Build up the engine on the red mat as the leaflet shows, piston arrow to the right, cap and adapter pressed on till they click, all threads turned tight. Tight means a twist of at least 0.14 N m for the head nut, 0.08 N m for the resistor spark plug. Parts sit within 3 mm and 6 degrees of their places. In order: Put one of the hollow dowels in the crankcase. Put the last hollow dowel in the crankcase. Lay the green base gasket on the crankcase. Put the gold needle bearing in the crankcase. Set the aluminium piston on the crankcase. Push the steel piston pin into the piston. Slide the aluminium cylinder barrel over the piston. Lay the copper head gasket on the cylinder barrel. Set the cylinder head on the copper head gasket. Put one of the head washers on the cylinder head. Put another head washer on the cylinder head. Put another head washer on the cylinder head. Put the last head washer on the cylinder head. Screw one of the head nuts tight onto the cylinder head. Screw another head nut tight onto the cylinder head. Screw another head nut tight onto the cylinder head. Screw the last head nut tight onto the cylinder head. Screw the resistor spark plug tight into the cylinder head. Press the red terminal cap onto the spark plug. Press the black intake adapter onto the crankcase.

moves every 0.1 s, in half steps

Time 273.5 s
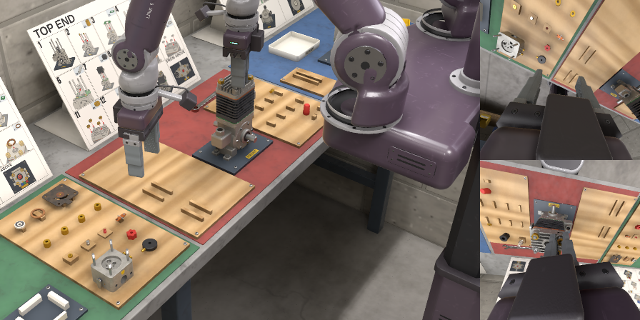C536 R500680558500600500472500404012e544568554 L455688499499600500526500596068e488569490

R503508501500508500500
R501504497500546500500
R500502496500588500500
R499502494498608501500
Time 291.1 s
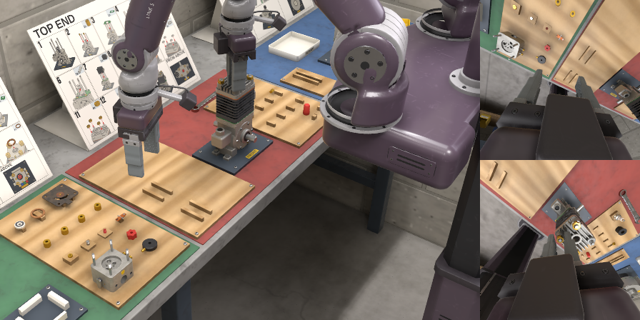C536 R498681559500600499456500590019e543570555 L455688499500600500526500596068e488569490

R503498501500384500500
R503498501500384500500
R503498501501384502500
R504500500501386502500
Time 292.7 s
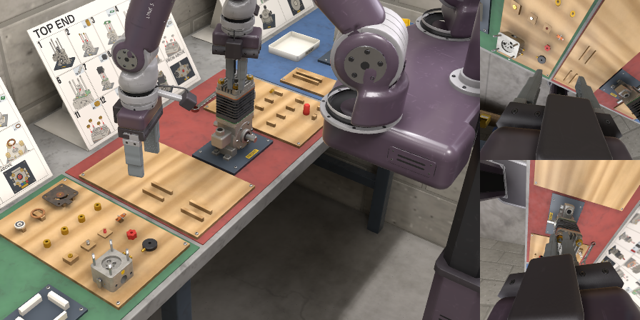C536 R498681559500600500404500529012e543570555 L455688499500600500526500596068e488569490

R503498501498616501500
R503498501498616501500
R503498501500616500500
R503498501500614500500
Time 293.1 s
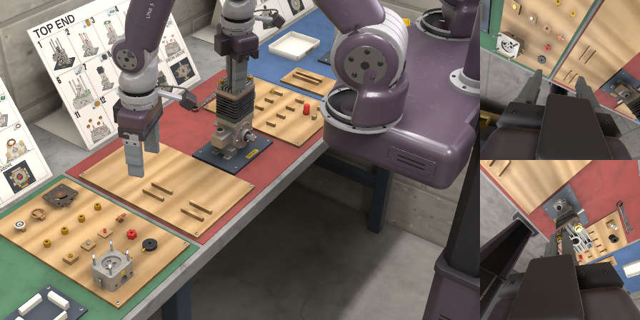C536 R498681559500600500461500592012e543570555 L455688499499600500526500596068e488569490

R503498501500614500500
R503498501498616501500
R503498501498616501500
R503498501498616501500
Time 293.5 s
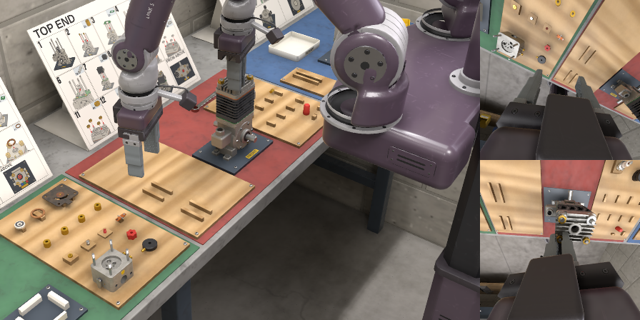C536 R498682559500600500545500589012e542570555 L455688499500600500526500596068e488569490

R503498501500616500500
R503498501500616500500
R503498501500616500500
R503498501500616500500
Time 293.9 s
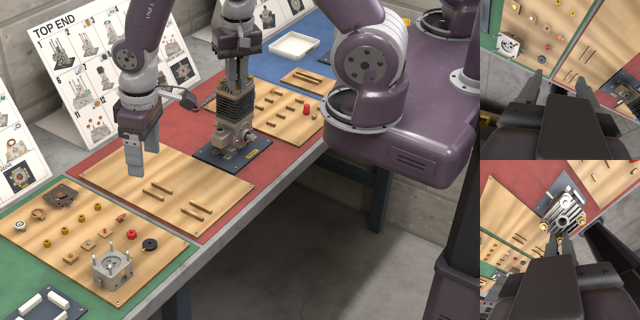C536 R498682559501600500597499523012e542570555 L455688499500600500526500596068e488569490

R503498501500616500500
R503498501500616500500
R503498501501616502500
R503498501501616502500
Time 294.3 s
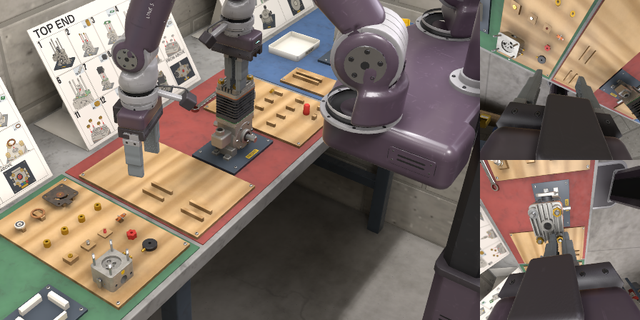C536 R498682559501600500580499440012e542570555 L455688499500600500526500596068e488569490

R503498501501614502500
R503498501500614500500
R503498501500590500500
R503498501500544500500
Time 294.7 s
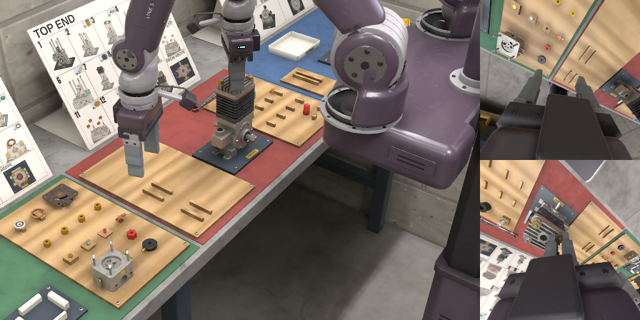C536 R498682559501600500513500401012e542570555 L455688499500600500526500596068e488569490

hold
hold
R503498501501500502510
R503498501501500502507
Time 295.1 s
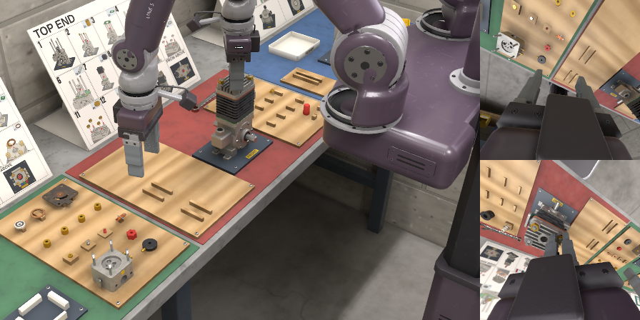C536 R498682559500600500508500400013e542570555 L455688499500600500526500596068e488569490

hold
hold
R503498501498492501500
R504498500500452500500
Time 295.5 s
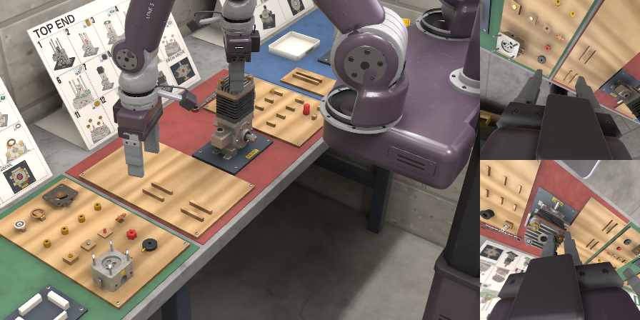C536 R498682559500600500510500401019e542570555 L455688499500600500526500596068e488569490

R504498500500408500500
R503498501500388500500
R503498501500384500500
R503498501500384500500
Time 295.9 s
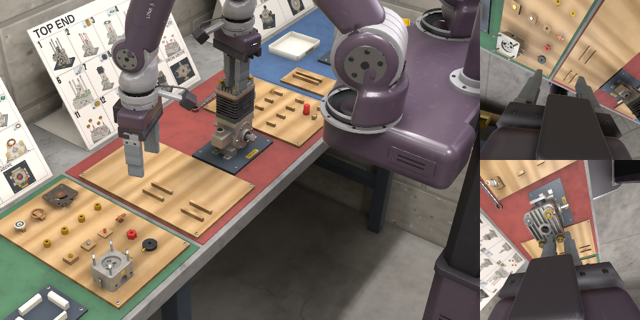C536 R498681559500600500577500436019e543570555 L455688499500600500526500596068e488569490

R503498501500384500500
R503498501500386500500
R503500501500386500500
R503500501500384500500
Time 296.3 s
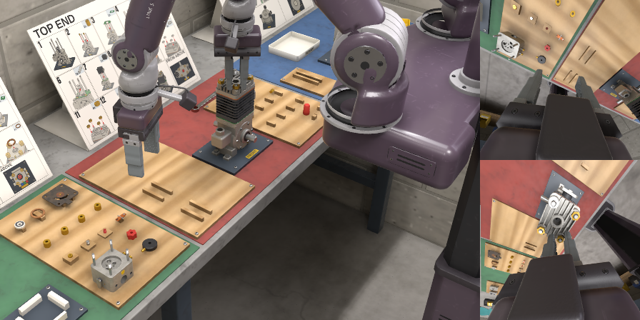C536 R498682559500600500599500517019e542570555 L455688499500600500526500596068e488569490

R503498501500384500500
R504498500500384500500
R504498500500384500500
R503498501500384500500
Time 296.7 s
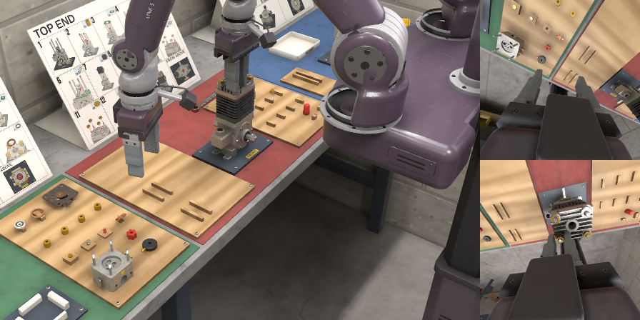C536 R499682559500600500550500586019e542570555 L455688499500600500526500596068e488569490

R503498501500384500500
R503498501500384500500
R503498501500384500500
R503498501501384502500
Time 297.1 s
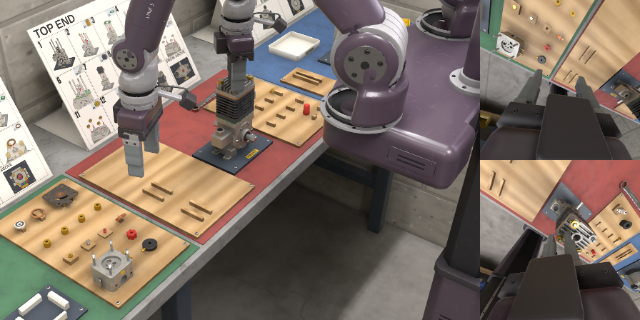C536 R498682559501600499466501594019e542570555 L455688499500600500526500596068e488569490

R503498501501384502500
R503498501500384500500
R503498501500386500500
R503500501501386502500
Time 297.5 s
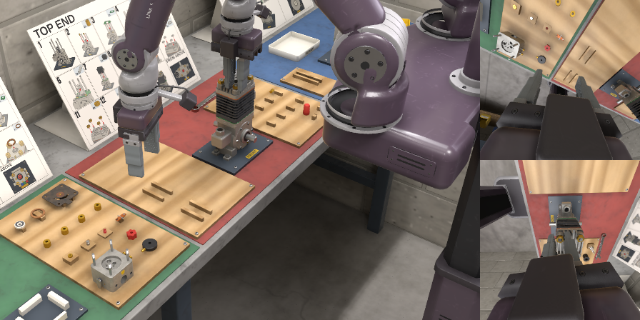C536 R498681559500600499406501535019e542570555 L455688499499600500526500596068e488569490

R504500500501384502500
R504498500500384500500
R503498501500392500481
R503498501500432500500
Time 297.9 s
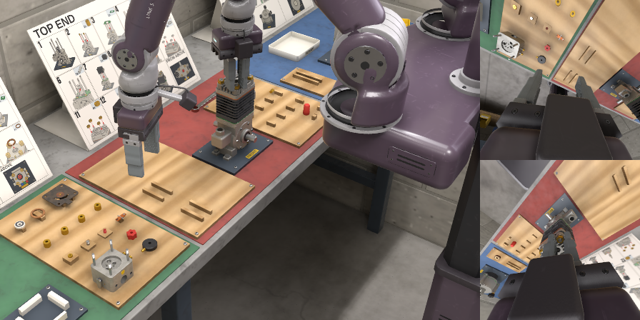C536 R498682559500600500412500452013e542570555 L455688499499600500526500596068e488569490

hold
hold
R503498501501508502500
R503498501501546502500
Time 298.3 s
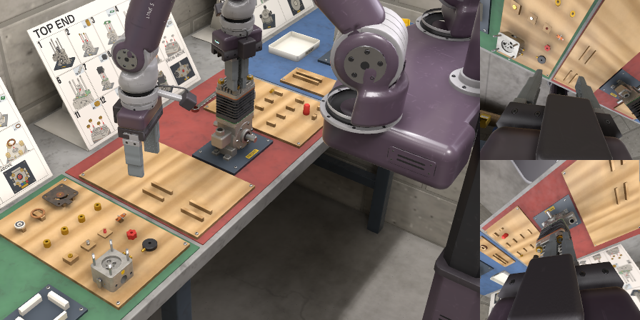C536 R498682559500600500416500445012e542570555 L455688499500600500526500596068e488569490

R503498501500588500500
R503498501500606500500
R503498501500608500500
R503498501500610500500
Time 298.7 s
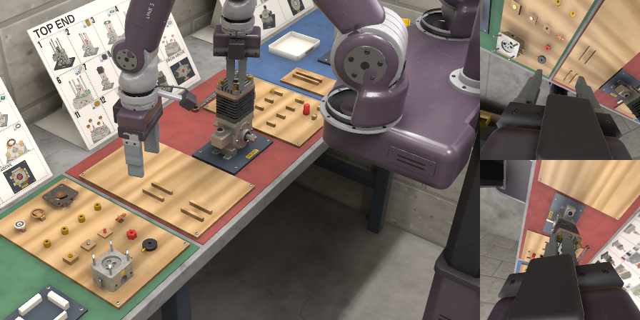C536 R498682559500600500401500514012e542570555 L455688499500600500526500596068e488569490

R503498501498610501500
R503498501498610501500
R503498501500610500500
R503498501500610500500
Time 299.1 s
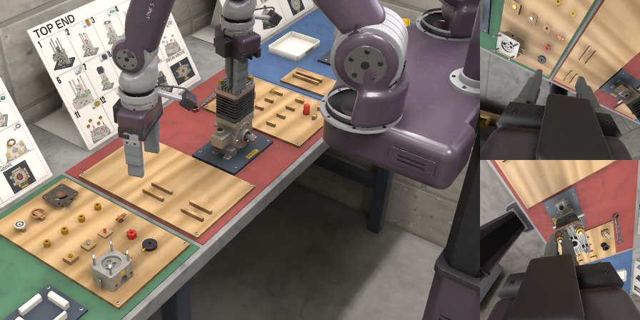C536 R498682559500600500444500583012e542570555 L455688499500600500526500596068e488569490

R503498501500610500500
R503498501498610501500
R503498501498610501500
R503498501500610500500
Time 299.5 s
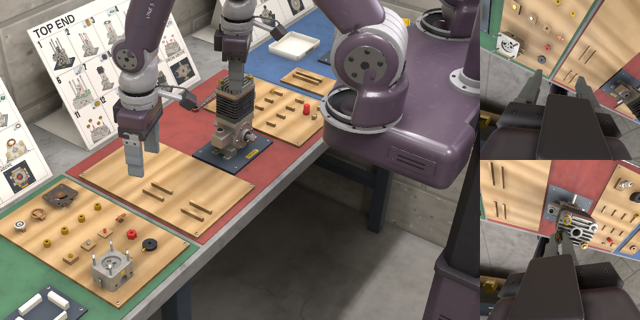C536 R498682559500600500523500597012e542570555 L455688499499600500526500596068e488569490

R503498501500610500500
R503498501498610501500
R503498501498610501500
R503498501500610500500
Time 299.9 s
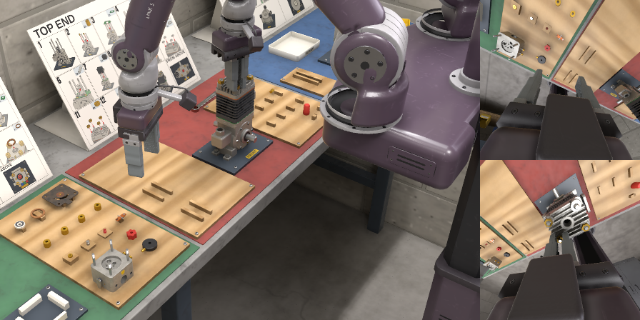C536 R498682559500600500588500548012e542570555 L455688499500600500526500596068e488569490

R503498501500608500500
R502498499498602501500
R502498499498596501500
R502498499500584500500
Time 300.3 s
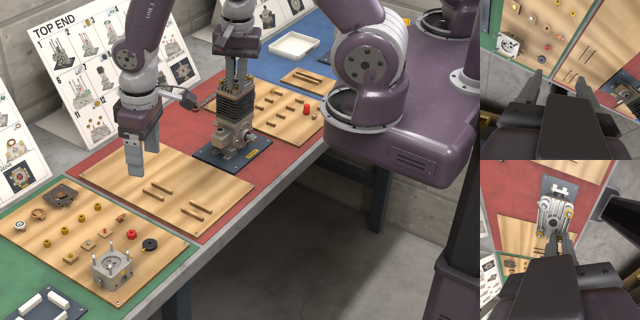C536 R498682559500600499597499475012e542570555 L455688499499600500526500596068e488569490

R503498501500568500500
R503498501501540502500
hold
hold
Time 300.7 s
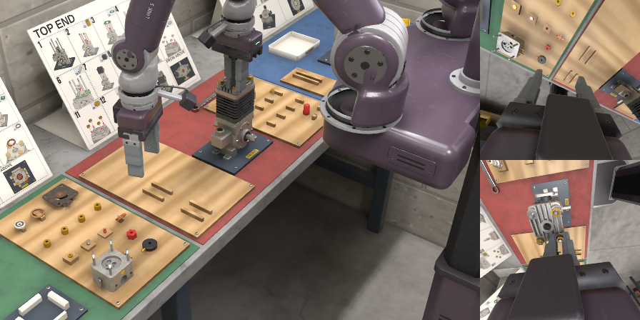C536 R498682559500600500584500446013e542570555 L455688499500600500526500596068e488569490

R503498501500502500500
hold
hold
R503498501500500500510
R503498501500500500508
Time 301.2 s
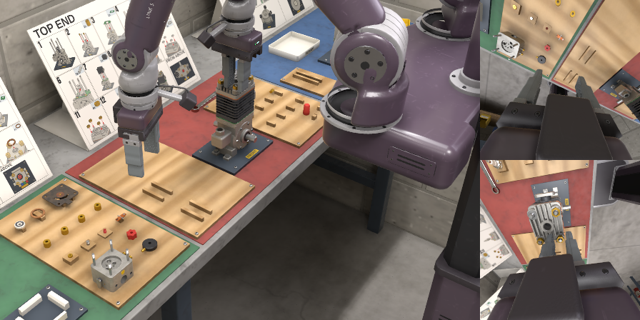C536 R498682559500600500584500445022e542570555 L455688499500600500526500596068e488569490

hold
hold
R504496500
R504482500
R505468504500496500500
